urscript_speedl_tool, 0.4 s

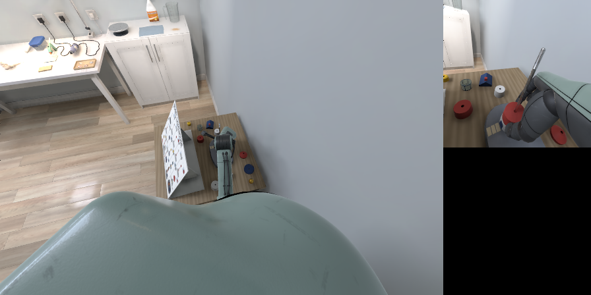R -7 769 528, -29 94 18, 53 0 85, 31, tips 19 21 149, 19 89 150, 8 54 76, -13 51 68. Base. Head 35 58. Camera 1609, 0 85 53, 100 0 0

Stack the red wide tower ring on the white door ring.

speedl(in_tool([0.000, 0.000, 0.000, 0.00, 0.00, 0.00]), a=5)
rq_move(178)
set_thumb([0.000, -0.009, 0.000])
set_index([-0.001, 0.010, 0.000])
set_middle([0.000, 0.000, 0.008])
set_ring([0.000, -0.001, 0.009])
set_base([0.000, 0.000, 0.000])
set_head([0.00, 0.00])
